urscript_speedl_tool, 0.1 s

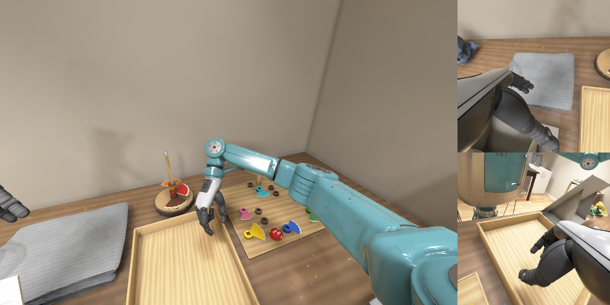R -35 423 340, 27 93 -25, -62 -3 -78, 24, tips 15 20 124, 15 74 125, 7 43 74. L -389 246 227, 50 86 -2, 78 -47 -41, 96, tips 15 12 123, 21 -106 124, 4 -106 125. Base. Head -36 28. Camera 530, 0 47 88, 100 0 0

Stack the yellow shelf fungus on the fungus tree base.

speedl(in_tool([0.044, -0.096, 0.043, 0.52, 0.04, -1.31]), a=5) # right
rq_move(192) # right
set_thumb([0.000, 0.000, 0.000]) # right
set_index([0.000, 0.000, 0.000]) # right
set_middle([0.000, 0.000, 0.000]) # right
speedl(in_tool([0.000, 0.000, 0.000, 0.00, 0.00, 0.00]), a=5) # left
rq_move(0) # left
set_thumb([0.000, 0.000, 0.000]) # left
set_index([0.000, 0.000, 0.000]) # left
set_middle([0.000, 0.000, 0.000]) # left
set_base([0.000, 0.000, 0.00])
set_head([0.00, 0.00])
